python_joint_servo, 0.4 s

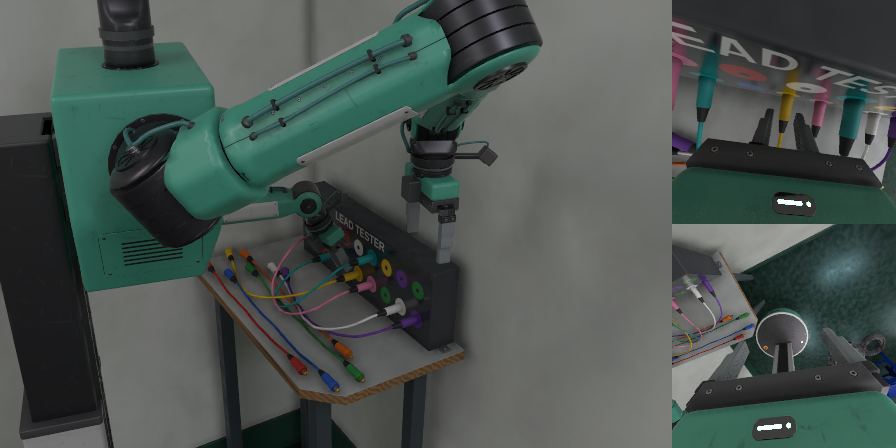R joints 124 26 -128 117 -69 59 -106, 490 -108 1220, 0 0 -100, 0 -100 0, 110. L joints -5 33 -2 101 30 -67 24, 522 427 897, 44 -2 -90, 23 -96 13, 30. Torso joints 858. Base. Camera 20 -1059 1738, 28 86 -42, 95 -31 0
right.servo_j([2.167, 0.459, -2.242, 2.038, -1.208, 1.033, -1.846])
right.gripper.move(0.110)
left.servo_j([-0.092, 0.584, -0.036, 1.766, 0.531, -1.168, 0.413])
left.gripper.move(0.030)
torso.move(0.858)
base.move(0.000, 0.000, 0.000)

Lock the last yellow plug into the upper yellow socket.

right.servo_j([2.165, 0.458, -2.243, 2.036, -1.209, 1.032, -1.846])
left.servo_j([-0.266, 0.606, 0.206, 2.008, 0.469, -1.383, 0.673])
torso.move(0.859)
